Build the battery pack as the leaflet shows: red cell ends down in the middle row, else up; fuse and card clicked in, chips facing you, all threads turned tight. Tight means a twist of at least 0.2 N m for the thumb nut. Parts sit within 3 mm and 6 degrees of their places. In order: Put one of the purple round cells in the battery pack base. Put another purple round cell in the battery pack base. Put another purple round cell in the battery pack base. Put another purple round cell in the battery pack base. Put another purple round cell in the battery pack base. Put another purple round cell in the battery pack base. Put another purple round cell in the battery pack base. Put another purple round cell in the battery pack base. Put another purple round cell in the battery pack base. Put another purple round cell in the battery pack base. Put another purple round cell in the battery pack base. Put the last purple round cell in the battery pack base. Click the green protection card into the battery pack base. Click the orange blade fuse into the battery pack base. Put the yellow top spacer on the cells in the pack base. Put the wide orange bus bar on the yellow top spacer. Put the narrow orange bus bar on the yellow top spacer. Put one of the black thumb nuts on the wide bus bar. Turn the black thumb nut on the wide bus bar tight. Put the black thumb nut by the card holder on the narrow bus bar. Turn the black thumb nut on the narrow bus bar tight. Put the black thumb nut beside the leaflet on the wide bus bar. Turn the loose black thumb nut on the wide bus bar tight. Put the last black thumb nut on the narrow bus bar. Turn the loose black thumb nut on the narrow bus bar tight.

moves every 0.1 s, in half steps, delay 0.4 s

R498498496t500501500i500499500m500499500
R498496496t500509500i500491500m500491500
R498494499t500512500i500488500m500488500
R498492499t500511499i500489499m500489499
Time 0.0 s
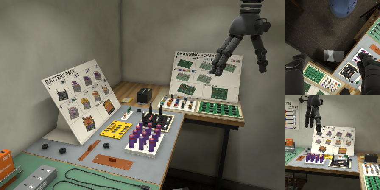C520 R588542441500600499403500477153t500408677i515590678m485590678e679431384

Rt500508499i500490499m500490499
Rt500507500i500489500m500489500
Rt500506500i500488500m500488500
Rt500506500i500488500m500488500
Rt500507500i500488500m500488500
Rt500508500i500488500m500488500
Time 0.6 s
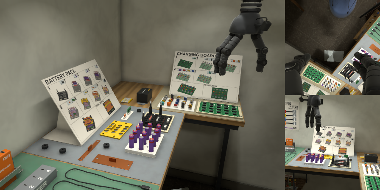C520 R588541441500600499403500477128t500423676i515573678m485573678e679431384

R497496495t500508500i500488500m500488500
R497494495t500509500i500488500m500488500
Rt500509500i500488500m500488500
R498496496t500510500i500488500m500488500
R498498496t500510500i500488500m500488500
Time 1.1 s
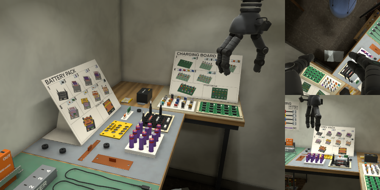C520 R588541441500600499403500477102t500433677i515557678m485557678e679431384

Rt500510500i500488500m500488500
Rt500512500i500488500m500488500
Rt500512500i500488500m500488500
Rt500512500i500488500m500488500
Rt500512500i500495500m500495500 B501498502
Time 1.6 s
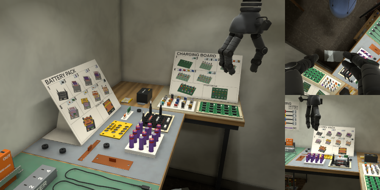C520 R587541441500600499403500477066t500449677i515537678m485537678e679431384

Rt500512500i500495500m500495500 B502494507
Rt500513500 B504489512
Rt500502499 B506483517
Rt500507497i500492498m500492498 B508478523
Rt500502500i500499500m500499500 B510474528
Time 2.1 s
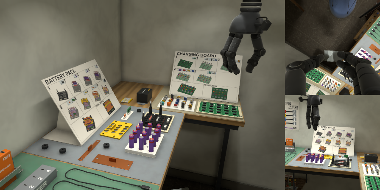C520 R587541441500600499403500477033t500467677i515522678m485522678e679431386

Rt500508498i500496498m500496498 B512470532
Rt500512497i500493497m500493497 B514466537
Rt500498501i500502501m500502501 B516462542
Rt500500501i500500501m500500501 B517458546
Rt500495503i500506502m500506502 B519454549
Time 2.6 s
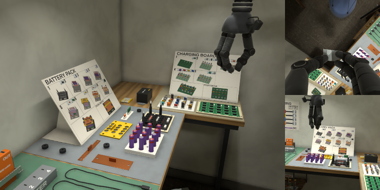C520 R581541446500600499405500469017t500477676i515517677m485517677e676431400

B520452552
B521450555
B522447558
B523446558
B524444561
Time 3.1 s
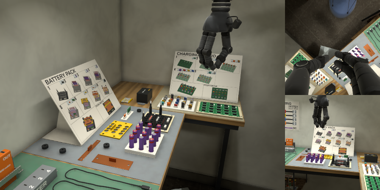C520 R565541456500600499411500454015t500480676i515517677m485517677e667431427

B524443561
B524443561
B524443562
B524444562
B523445560
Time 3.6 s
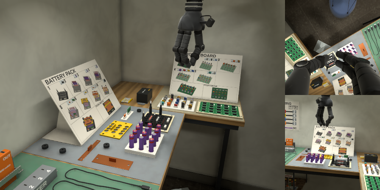C520 R543541465501600499424500435018t500479677i515519678m485519678e648431459

B523446558
B522448557
B521451554
B519453551
B518456548
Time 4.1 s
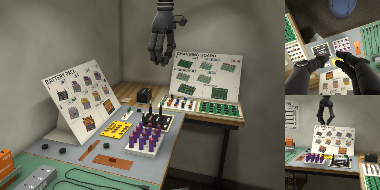C520 R519541468501600500440500420018t500479677i515519678m485519678e622431486

B517459545
B515463540
B513467536
B512471531
B510475526
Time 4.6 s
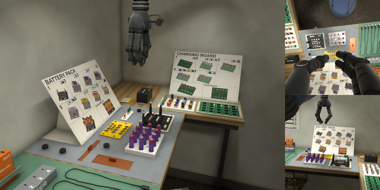C520 R498541467501600500457500410018t500479677i515519678m485519678e597431504

B508480521
B506485516
B504490511
B501495505
hold
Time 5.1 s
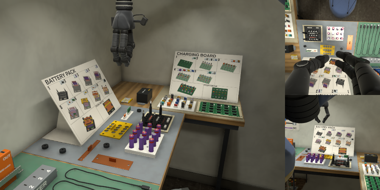C520 R485541464501600500468500405018t500479677i515519678m485519678e581431512

hold
hold
hold
hold
hold
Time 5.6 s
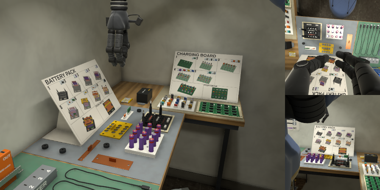C520 R483541463501600500470500405018t500479677i515519678m485519678e578431513

hold
R508510491500496500500
R517526483500490500500
R527552473500480500500
R537568465502472501500
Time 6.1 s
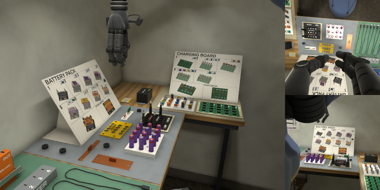C520 R483541463501600500470500405018t500479677i515519678m485519678e578431513

R543580461502468501500e488530514
R543580458500468500500e485530511
R544580456500468500500e481534510
R546582458499468502500e480538509
R545582459499468502500e478538508
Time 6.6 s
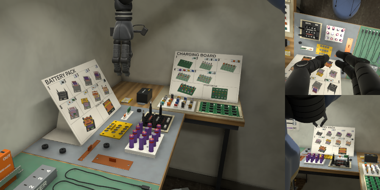C520 R488551459501600500483501401018t500479677i515519678m485519678e577435516

R545582459498468499500e473540504
R545584459500468500500e470542501
R543584458499468502500e470544498
R541576461499470502500e470542498
R538566464500474500500e471540497
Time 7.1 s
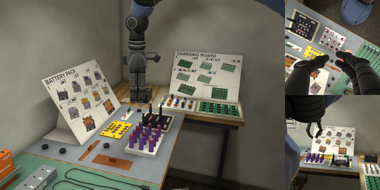C520 R500574448500600501513501401018t500479677i515519678m485519678e572443517

R527546473500482500500e478530498
R518530484500488500500e489522501
R509510492e498510506
Re501508506
hold
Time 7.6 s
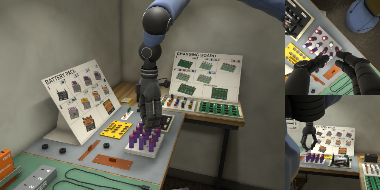C520 R511597438500600501542501409018t500479677i515519678m485519678e562454514

hold
hold
hold
hold
R501510496
R501520496
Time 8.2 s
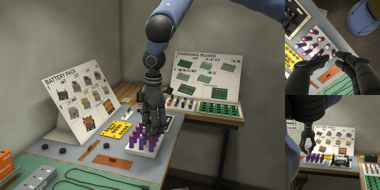C520 R513600437500600500545500411018t500479677i515519678m485519678e561455514

R501530496497500500500
R501530496e490524502
R503526497500500500500e488518498
R500516497
R500506497
hold
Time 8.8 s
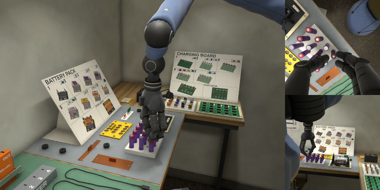C520 R513606436500600499545499411018t500479677i515519678m485519678e559459514

hold
Rt500506500i500496500m500496500
hold
Rt500506500i500495500m500495500
Rt500506500i500495500m500495500
Rt500501500i500501500m500495500
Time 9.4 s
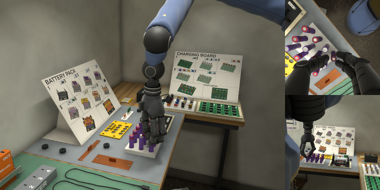C520 R513608436500600500545500411018t500479677i515519678m485519678e558460514

Rt500502499i500499500m500499500
Rt500505497i500496498m500498498
Rt500509497i500493498m500496498
Rt500508497
hold
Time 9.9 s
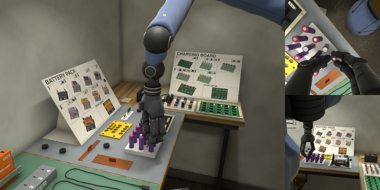C520 R513608436500600500545500411008t500485678i515516678m485513679e558460514

Ri500493497
hold
Rm500496498
hold
R503488497t500507497i500492497
